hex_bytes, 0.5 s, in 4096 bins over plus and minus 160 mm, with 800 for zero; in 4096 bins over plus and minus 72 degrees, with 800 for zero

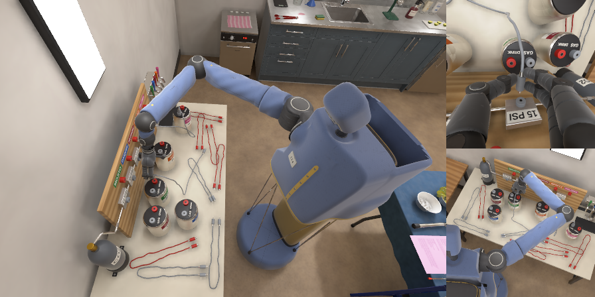R -335 1144 608, -9 98 -20, -1 -20 -98, 10, tips 0 -17 176, 15 14 178, -15 17 178. Base. Camera 1460, 5 82 57, 100 -6 0

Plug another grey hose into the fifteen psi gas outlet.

6E686D9159098337BCFFF8008008008008008008008008007FF7FF7FF
